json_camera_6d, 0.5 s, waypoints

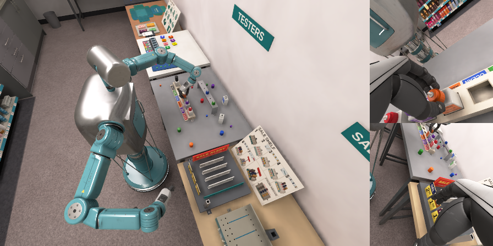R -97 386 861, 2 56 83, 42 -75 50, 96, tips 15 -12 123, 21 106 124, 4 106 125. L -4 -223 1381, 2 56 83, 83 -47 30, 23, tips 15 -26 125, 24 -64 126, 6 -63 125. Base. Camera 1114, -2 -56 -83
{"right": {"position": [-0.097, 0.386, 0.861], "rotation": [-0.905, -0.341, 0.255, 0.425, -0.752, 0.504], "gripper": 0.096, "thumb": [0.015, -0.012, 0.123], "index": [0.021, 0.106, 0.124], "middle": [0.004, 0.106, 0.125]}, "left": {"position": [-0.004, -0.223, 1.381], "rotation": [-0.556, -0.684, 0.471, 0.831, -0.471, 0.296], "gripper": 0.023, "thumb": [0.015, -0.026, 0.125], "index": [0.024, -0.064, 0.126], "middle": [0.006, -0.063, 0.125]}, "base": [0.000, 0.000, 0.000]}

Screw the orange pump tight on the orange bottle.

{"right": {"position": [-0.097, 0.386, 0.861], "rotation": [-0.905, -0.342, 0.255, 0.426, -0.752, 0.503], "gripper": 0.096, "thumb": [0.015, -0.012, 0.123], "index": [0.021, 0.106, 0.124], "middle": [0.004, 0.106, 0.125]}, "left": {"position": [-0.004, -0.223, 1.381], "rotation": [-0.946, -0.262, 0.190, 0.323, -0.789, 0.523], "gripper": 0.037, "thumb": [0.015, -0.021, 0.124], "index": [0.024, -0.072, 0.125], "middle": [0.006, -0.072, 0.125]}, "base": [0.000, 0.000, 0.000]}
